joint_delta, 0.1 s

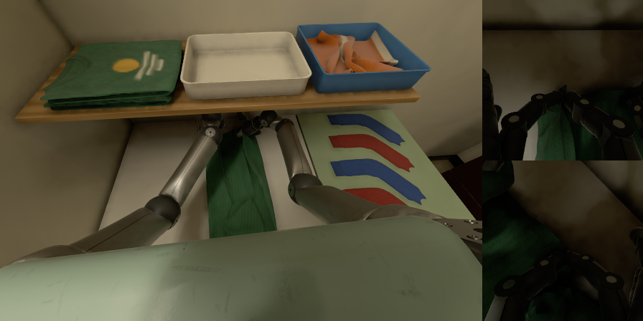R joints 32 -3 7 57 -51 -52 78, 710 -52 778, 40 54 -74, 84 -55 6, 0, tips 0 -5 144, 23 77 145, 0 7 148, -23 89 140. L joints 29 -3 -33 78 28 -75 89, 704 58 839, 55 5 -83, -6 -99 -10, 0, tips 0 10 146, 23 -84 143, 0 -7 148, -23 -77 145. Torso joints 747. Base. Head -6 59. Camera 123 -8 1458, 51 -6 -86, -11 -99 0

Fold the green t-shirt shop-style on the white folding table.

R501501500497501502498500t500530480i500501500m500453461r500500500 L499500501501499500500500t500465476i500496497m500548459r500500500 B500500500
